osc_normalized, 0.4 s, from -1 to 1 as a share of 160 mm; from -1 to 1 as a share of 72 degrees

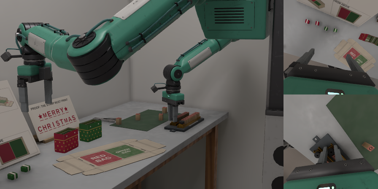R 358 -373 42, 0 0 -100, 77 -63 0, 23. L 593 303 234, 0 0 -100, 0 -100 0, 110. Base. Camera -117 1284 486, 35 -92 -19, -94 -35 -1

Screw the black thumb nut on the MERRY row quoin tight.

[-0.013, 0.007, 0.000, 0.005, -0.002, 0.273, 0.31, 0.000, 0.000, 0.000, 0.000, 0.000, 0.000, -1.00, 0.000, 0.000, 0.000]
